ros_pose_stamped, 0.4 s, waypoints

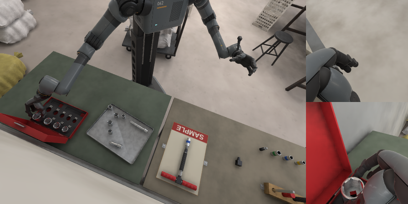R 212 -864 49, 53 -27 -81, -57 -82 -10, 24, tips 18 18 124, 26 71 125, 6 45 63, -14 43 56. L 560 232 342, 27 -95 17, -93 -31 -20, 96, tips 17 13 122, 29 -106 123, 6 -107 125, -18 -107 121. Base. Camera 767 -515 854, -37 32 -87, 49 87 11
right_pose: {position: {x: 0.2122, y: -0.8635, z: 0.0490}, orientation: {x: 0.902, y: -0.299, z: 0.307, w: 0.046}}
right_gripper: {position: 0.0237}
right_thumb: {thumb_x: 0.0182, thumb_y: 0.0178, thumb_z: 0.1237}
right_index: {index_x: 0.0257, index_y: 0.0709, index_z: 0.1248}
right_middle: {middle_x: 0.0056, middle_y: 0.0451, middle_z: 0.0635}
right_ring: {ring_x: -0.0136, ring_y: 0.0431, ring_z: 0.0559}
left_pose: {position: {x: 0.5595, y: 0.2323, z: 0.3419}, orientation: {x: 0.472, y: -0.436, z: 0.656, w: 0.396}}
left_gripper: {position: 0.0960}
left_thumb: {thumb_x: 0.0168, thumb_y: 0.0126, thumb_z: 0.1220}
left_index: {index_x: 0.0291, index_y: -0.1059, index_z: 0.1235}
left_middle: {middle_x: 0.0056, middle_y: -0.1069, middle_z: 0.1246}
left_ring: {ring_x: -0.0180, ring_y: -0.1070, ring_z: 0.1210}
base: {forward: 0.0000, left: 0.0000, turn_left: 0.000}

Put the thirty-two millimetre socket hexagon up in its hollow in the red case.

right_pose: {position: {x: 0.2127, y: -0.8624, z: 0.0401}, orientation: {x: 0.902, y: -0.299, z: 0.307, w: 0.046}}
right_gripper: {position: 0.0082}
right_thumb: {thumb_x: 0.0202, thumb_y: 0.0328, thumb_z: 0.1207}
right_index: {index_x: 0.0247, index_y: 0.0554, index_z: 0.1209}
right_middle: {middle_x: 0.0056, middle_y: 0.0451, middle_z: 0.0634}
right_ring: {ring_x: -0.0134, ring_y: 0.0426, ring_z: 0.0563}
left_pose: {position: {x: 0.5594, y: 0.2326, z: 0.3418}, orientation: {x: 0.472, y: -0.436, z: 0.656, w: 0.396}}
